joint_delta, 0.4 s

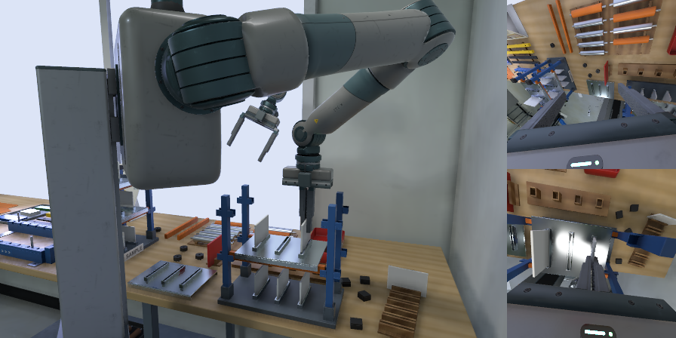R joints 103 -1 -124 115 -92 53 67, 419 62 1026, 0 0 -100, 72 -70 -1, 4. L joints -43 122 24 102 -59 92 -107, 415 501 1194, -51 2 -86, 65 -64 -41, 128. Torso joints 892. Base. Camera -71 -712 1342, 39 91 -17, 92 -40 0

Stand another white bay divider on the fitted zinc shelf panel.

R489498493496488497505496 B500500500
